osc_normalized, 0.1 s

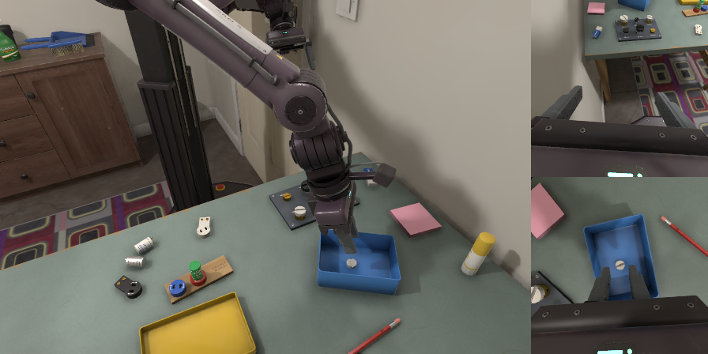R 539 -508 76, 35 -2 -94, -4 -100 0, 27. L 326 12 175, 38 -65 -66, -88 -47 -4, 110. Camera 512 -910 548, -23 73 -64, 96 26 -5

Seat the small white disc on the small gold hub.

[0.013, -0.001, -0.047, 0.000, 0.000, 0.000, 0.51, -0.001, 0.002, 0.000, 0.000, 0.000, 0.000, -1.00]
